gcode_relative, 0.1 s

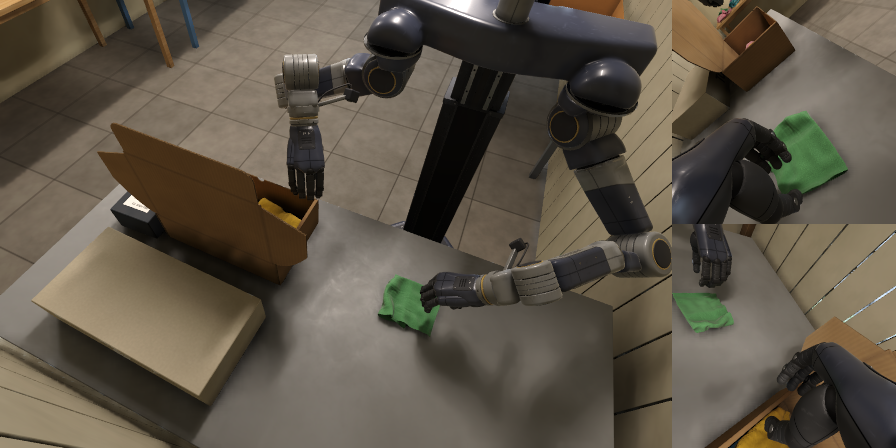R 348 -274 1013, 0 0 -100, 87 50 0, 40, tips 15 20 124, 21 74 126, 4 74 125, -13 75 122, -28 77 109. L 423 84 863, 0 0 -100, 0 100 0, 33, tips 15 -23 124, 21 -71 125, 4 -71 125, -12 -71 121, -27 -74 110. Base. Camera 858 -24 1642, -55 -21 -81, -40 92 4

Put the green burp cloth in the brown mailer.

T1 G91 G1 X0.0 Y0.0 Z0.0 A0.0 B0.0 C0.0 S40.0
T2 G91 G1 X-0.1 Y-2.2 Z-8.1 A0.0 B0.0 C0.0 S36.3
